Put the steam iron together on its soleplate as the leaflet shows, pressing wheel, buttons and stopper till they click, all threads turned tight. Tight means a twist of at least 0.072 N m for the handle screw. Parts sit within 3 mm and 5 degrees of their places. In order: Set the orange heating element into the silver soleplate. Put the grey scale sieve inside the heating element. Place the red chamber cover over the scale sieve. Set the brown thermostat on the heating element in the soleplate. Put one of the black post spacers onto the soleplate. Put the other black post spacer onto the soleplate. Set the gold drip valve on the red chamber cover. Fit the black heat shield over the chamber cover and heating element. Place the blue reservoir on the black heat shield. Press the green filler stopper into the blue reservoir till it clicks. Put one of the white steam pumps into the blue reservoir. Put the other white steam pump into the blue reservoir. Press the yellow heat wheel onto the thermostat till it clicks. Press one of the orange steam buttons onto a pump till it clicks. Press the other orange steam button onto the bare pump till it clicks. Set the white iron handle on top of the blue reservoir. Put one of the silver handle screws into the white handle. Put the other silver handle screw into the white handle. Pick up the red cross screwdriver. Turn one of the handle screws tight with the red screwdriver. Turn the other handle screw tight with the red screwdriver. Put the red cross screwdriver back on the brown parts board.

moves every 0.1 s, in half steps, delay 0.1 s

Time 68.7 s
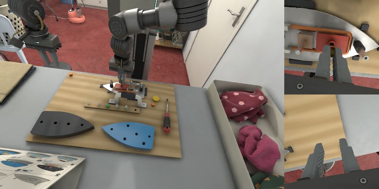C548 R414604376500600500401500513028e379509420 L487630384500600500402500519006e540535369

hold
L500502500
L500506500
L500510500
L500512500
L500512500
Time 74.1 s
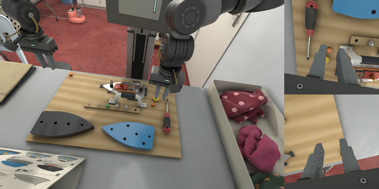C548 R412604371500600500401500514028e378509416 L528604339500600500402500520018e580514363

hold
hold
hold
R509510484500514500500
R519518467500530500522
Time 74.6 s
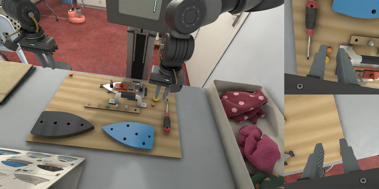C548 R412604371500600500401500514028e378509416 L528604339500600500402500520018e581514363

R532532441500552500500
R541542422500566500540
R548548412500578500540
R548550410500580500540
R548548410500580500537
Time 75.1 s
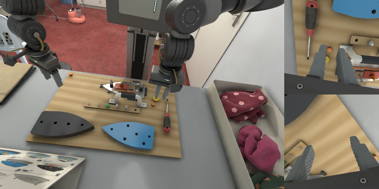C548 R420612356500600500419500558069e388516404 L528604339500600500402500520018e581514363

R548550410500580500533
R548548410498580500500
R548550410498580502500
R545546416498574502500
R541540426500566500500
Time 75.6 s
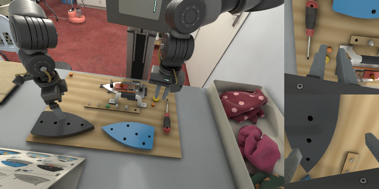C548 R432624335500600500471500596109e408531390 L528603339500600500402500520018e580514363

R532530443498550500500
R520520461498534500500
R509510480498518500500
hold
hold
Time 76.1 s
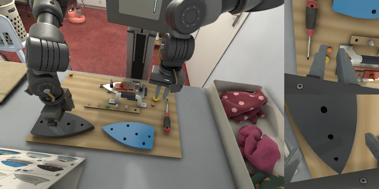C548 R438630324500600500503500600109e430543384 L528603339500600500402500520018e580514363

R500500498
hold
hold
hold
R500518502
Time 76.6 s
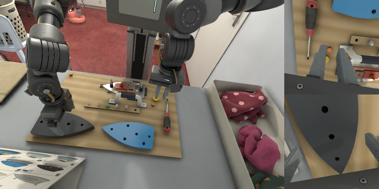C548 R438630324500600500503500600109e430543383 L528603339500600500402500520018e580514363

R500536502
R500552500
R500550498500500502500
R502544500e520532501
R500532500e512520502
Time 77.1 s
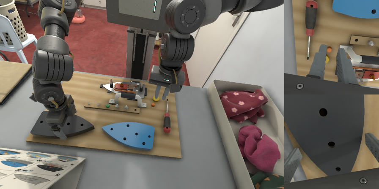C548 R438638324500600500503500600109e433549383 L528603339500600500402500520018e581514363

R500516500
hold
hold
hold
R500500500500500500478
hold
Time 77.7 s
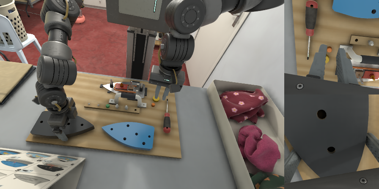C548 R438642324500600500503500600109e435552384 L528603339500600500402500520018e580514363

hold
hold
R500496500
R500478500
R500456500
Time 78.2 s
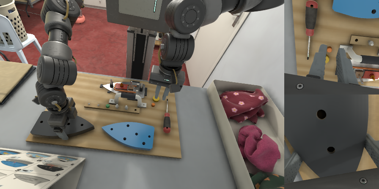C548 R438642324500600500503500600100e435552384 L528603339500600500402500520018e580514363

R500434500
R502424504500496500500
R509424514500482500500
R521432527502464500500
R534454541502442500500
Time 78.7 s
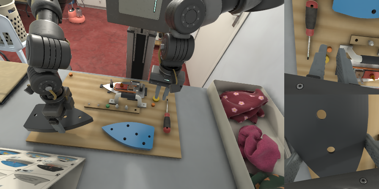C548 R439627325500600500496500600100e429541384 L528603339500600500402500520018e580514363

R542472550502426500500
R544486558500416500500
R546490560500414500500
R546492560500414498500
R548494558502414500500
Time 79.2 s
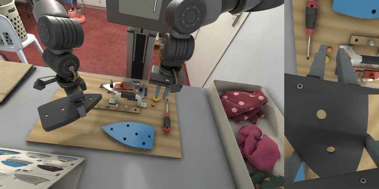C548 R447621336499600500444500583100e419529386 L528603339500600500402500520018e580514363

R546492556500416500500e502464506
R548494558500414500500e506462506
R546492558500416500500
R546492560502414500500
R546492558502416500500
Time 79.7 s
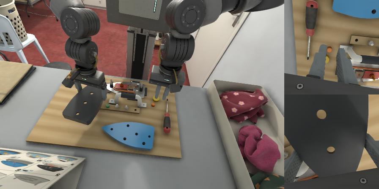C548 R460620351500600499402500520100e419521388 L528603339500600500402500520018e580514363

R546492558500416500500
R546494558500416498500
R546492558500414498500
R546492558500414500500e532470503
R546492558500414500500e538470502
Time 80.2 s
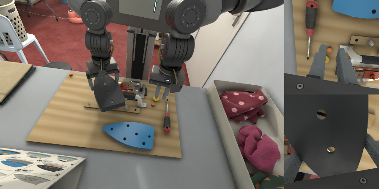C548 R470618365500600500413500451100e423515388 L528603339500600500402500520018e580514363

R546492558500416500500e540474502
R548494558502414500500e540478502
R546498558500416500500e544482502
R544506556500418500500e546488500
R536528545500434500500
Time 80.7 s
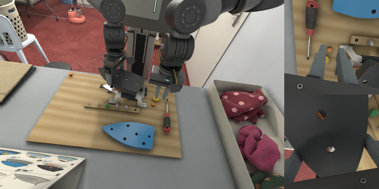C548 R481617379500600500465500406100e433509389 L528604339500600500402500520018e580514363

R525550531500454500500
R511556516502478498500
R504546506500492498500
R498526500
hold
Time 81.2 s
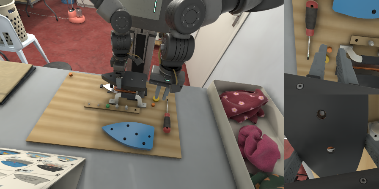C548 R486627384500600500492500400100e440515387 L528604339500600500402500520018e581514363

hold
hold
hold
R500502500
R500504500500498500500
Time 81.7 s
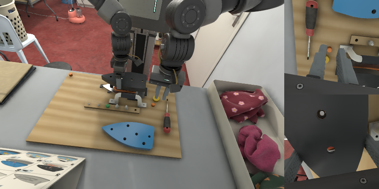C548 R486628384500600500492500400100e440516386 L528603339500600500402500520018e581514363

R500508500
R500510500
R500510500
R500510502
R500510502
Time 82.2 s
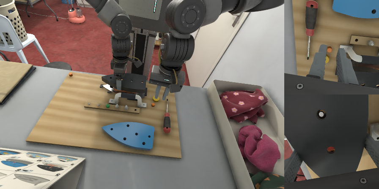C548 R486630384500600500492500400100e440518386 L528603339500600500402500520018e581514363

R500510502
R500508500
R500506500
R500504500
hold
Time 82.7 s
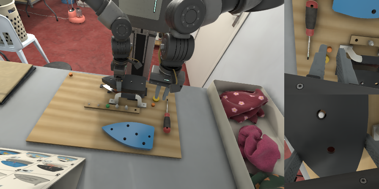C548 R486632384500600500493500400100e441520385 L528603339500600500402500520018e580514363

hold
hold
R500510500
R500520500
R500528500
R500526500
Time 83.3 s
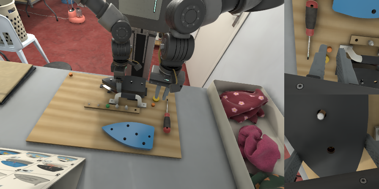C548 R486635384500600500493500400100e441522385 L528603339500600500402500520018e580514363

R500522500
R500516500
R500508500e496512498
Re494510498
hold
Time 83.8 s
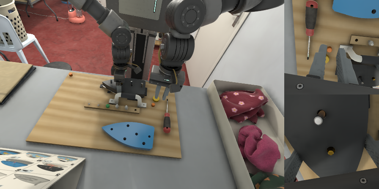C548 R486639384500600500493500400100e441526384 L528603339500600500402500520018e581514363

hold
hold
R500502500500500500510 L488510492500518500500
R500498500 L473522483500538500526
R500480500 L457538472500558500500
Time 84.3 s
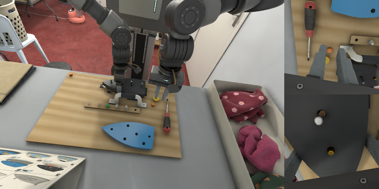C548 R486639384500600500493500400110e441527384 L527604338500600500403500526018e580514363

R496460500 L449544466500570500540
R480448505 L445548464500576500540
R460446512 L445548466498578500540
R431446519 L443548464498578500540
R409446524 L443548464498578500540
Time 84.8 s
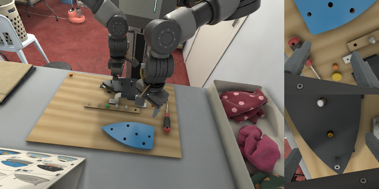C548 R482631385500600500493500400110e436520385 L516614331500600501429499570069e564520361

R393448528e395444536 L442546462498578500527
R389450531e394446546 L443546464500578500500e420552505
R389450531e382460553 L445546464500578500500e422568511
R391448530e372476561 L449546468500574500500e418572513
R391448528e377476571 L459538474498560500500e431558519
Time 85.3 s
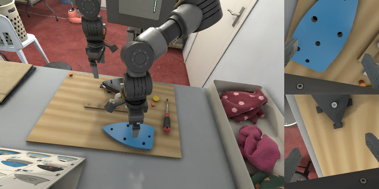C548 R456617392500600499492499400110e412508394 L502626322500600501491499600110e544531363

R391450528e379482579 L469526481498542500500e449544516
R397452528e387490583 L484512491498524500500
R409456526 L496504496
R431466519
R453478514
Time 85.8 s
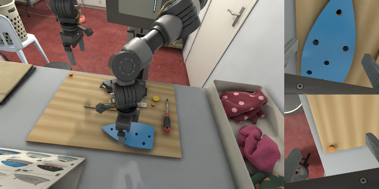C548 R432606398501600500493500400110e384504413 L496631318500600500517500599110e533540366

R476488505
hold
L500500500
R500500500
hold
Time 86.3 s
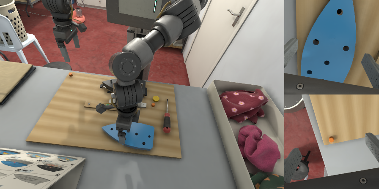C548 R427604399500600500493500400110e378503419 L496631318500600500517500599110e533540366

L500510500
L500526500e494528504
L500542500e490546506
L500550500e488550508
L502546500500500502500e492540504
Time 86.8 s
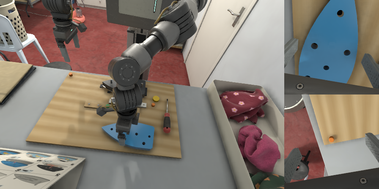C548 R427604399500600500492500400110e378503419 L496635318500600500517500599110e532544366

L502534500e494528504
L500522500e494520502
Le496512502
hold
L500498500
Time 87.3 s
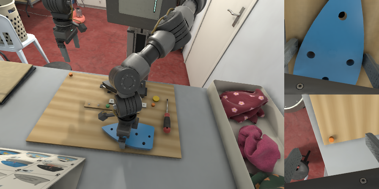C548 R427604399500600500493500400110e378504419 L496643318500600500517500599110e530551367

hold
L502500500500500500477
hold
hold
hold
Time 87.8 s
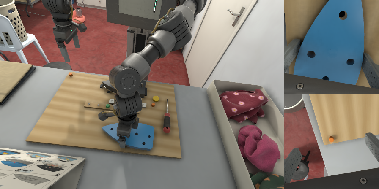C548 R427604399500600500492500400110e378503419 L497643318500600500517500599101e530551367

L500496500
L500478500
L500456500
L500434500
L500424504
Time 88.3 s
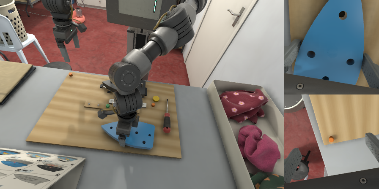C548 R427604399500600500492500400110e378503419 L496638318499600500517500599100e531548367

L500418508
L499424518502498500500
L496442544
L491462574502496498500
L488478601
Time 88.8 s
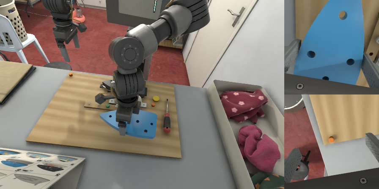C548 R427604399500600500492500400110e378503419 L496622323499600500516500599100e538534364

L487486617500496500500
L485492625500496500500
L485494627502494500500e520486497
L483494627502496500500e500476504
L485496627502496500500e490476506
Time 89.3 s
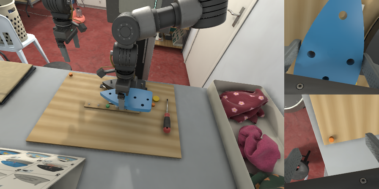C548 R427604399500600500492500400110e378503419 L492619351500600500512500599100e548528362

L483494627502496500500e478482509
L485498625502494500500e470496509
L486504609e466506509
L490514588
L494526556502498498500
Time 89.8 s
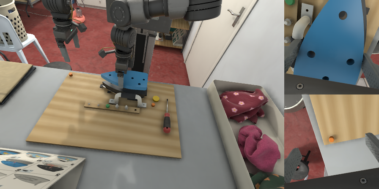C548 R427604399500600500492500400110e378503419 L489619378500600500509500600100e543525364

L497532530
L500524510
L500510502
hold
L500500500
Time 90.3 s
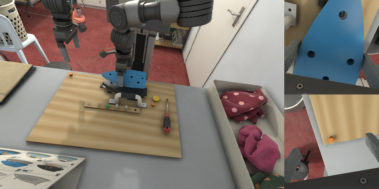C548 R427604399500600500493500400110e378503419 L488623384500600500508500600100e539529364

hold
L500502500
L502504500
L504508500
L502508500
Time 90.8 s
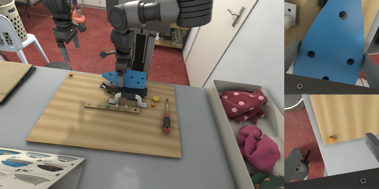C548 R427604399500600500492500400110e378503419 L488624384500600500508500600100e539530364

L502510500
L500510500
L500510500
L500510500
L500508500
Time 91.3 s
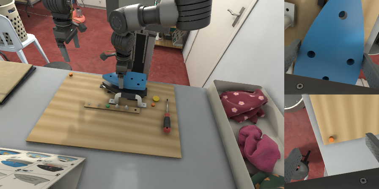C548 R427604399500600500492500400110e378503419 L488626384500600500508500600100e539532364

L500506502500502500500
L500504502
hold
hold
hold
L502508500
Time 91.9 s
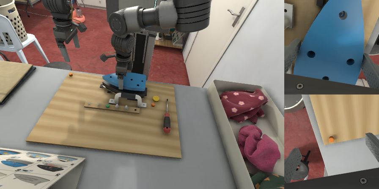C548 R427604399500600500492500400110e378503419 L488628384500600500509500600100e539533364

L502516500
L502522500
L500520500
L500518500
L500514500
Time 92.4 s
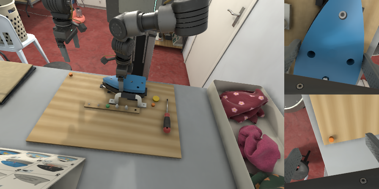C548 R427604399500600500492500400110e378503419 L488632384500600500509500600100e539536364

hold
hold
hold
L500502500500500500510
hold
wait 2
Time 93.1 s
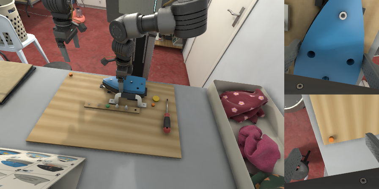C548 R427604399500600500492500400110e378503419 L488633384500600500509500600100e539537364

L500496500
L500478500
L500456500
L500438498
L498432494500500500488
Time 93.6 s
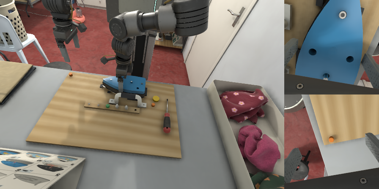C548 R427604399500600500492500400110e378503419 L488631384500600500509500600110e539535364

L489442474
L476462451500500500460
L463492423500500500460
L452514404500500500460
L448528392500500500460
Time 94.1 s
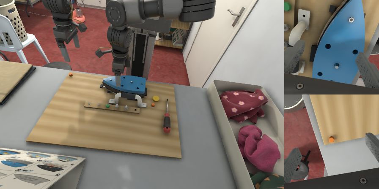C548 R427604399500600500492500400110e378503419 L484619376500600500509500600081e540527365

L450532392498500500465
L458544410
L467556431
L480558461
L491548482
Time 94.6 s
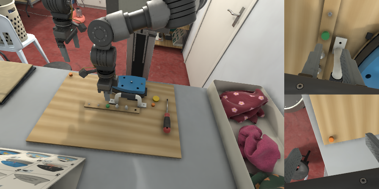C548 R427604399500600500492500400110e378503419 L474626355500600500509500600032e528534368

L498528496
L500512500
hold
hold
hold
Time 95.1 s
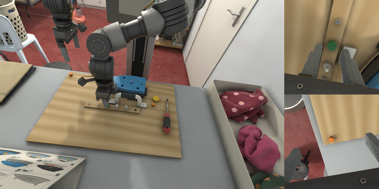C548 R427604399500600500493500400110e378503419 L473634351500600500509500600032e526539369

L502516500
L502530502
L502536502
L500528500
L500516500
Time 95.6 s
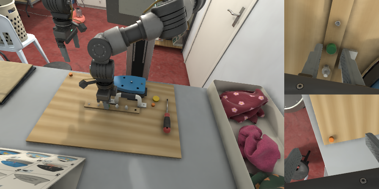C548 R427604399500600500492500400110e378503419 L473638352500600500509500600032e525542369

hold
L500500500
hold
hold
L500500500500500500476
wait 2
